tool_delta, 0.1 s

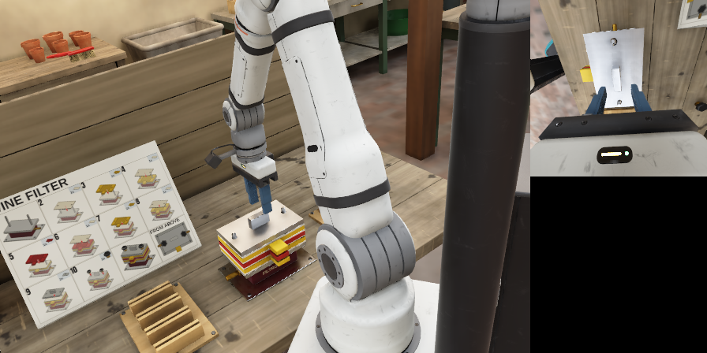R -93 593 871, 1 100 -2, -57 2 82, 44. Base. Camera 771, -7 52 85, 99 14 0

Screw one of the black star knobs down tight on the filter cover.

R456517486504500502509
